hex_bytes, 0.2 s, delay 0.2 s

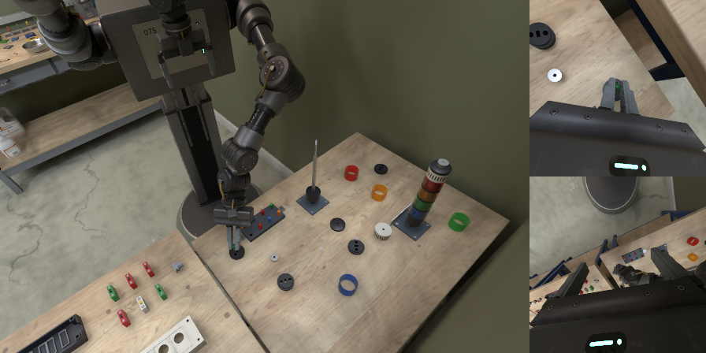R -233 405 759, 0 100 0, 90 0 44, 110. L -158 802 464, -9 84 -54, -99 -1 16, 11. Base. Camera 862, -6 73 68, 100 8 0

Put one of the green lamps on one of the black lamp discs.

8008008008008008000007D380085D800800800FF7800800800
